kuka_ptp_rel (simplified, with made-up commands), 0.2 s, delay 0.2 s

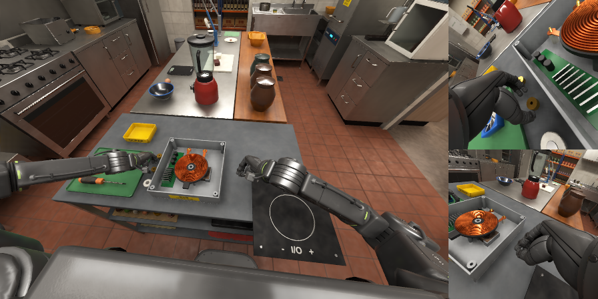R joints 33 40 -56 135 28 -74 73, 399 -22 152, -6 43 -90, 99 16 1, 0, tips 13 36 102, 20 42 105, 4 41 105, -8 35 51, -18 34 46. L joints 85 77 -125 109 28 -31 74, 458 375 37, 0 0 -100, -100 -1 0, 40, tips 12 -13 104, 20 -65 105, 5 -65 105, -9 -34 55, -18 -34 49. Torso joints 821. Base. Head 6 51. Camera 129 9 624, 62 6 -78, 10 -99 0

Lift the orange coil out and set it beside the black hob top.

R: PTP_REL {A1 0.03, A2 -0.03, A3 0.00, A4 -0.07, A5 0.04, A6 0.01, A7 -0.03}
L: PTP_REL {A1 2.88, A2 2.51, A3 2.82, A4 2.42, A5 6.43, A6 -3.97, A7 -6.17}
L: GRIP(39.6)
